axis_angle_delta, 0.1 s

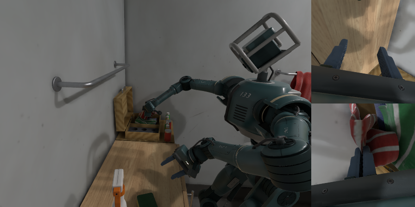R 542 -534 112, 10 -88 -46, 14 47 -87, 3. L 432 152 101, 66 -30 -69, 63 -29 72, 58. Base. Camera 513 781 585, -2 -95 -30, -100 1 3

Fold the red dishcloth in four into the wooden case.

right position: 0.0 0.7 -0.2; gripper: 0.0
left position: 0.0 0.0 0.0
base: 0.0 0.0 0.0
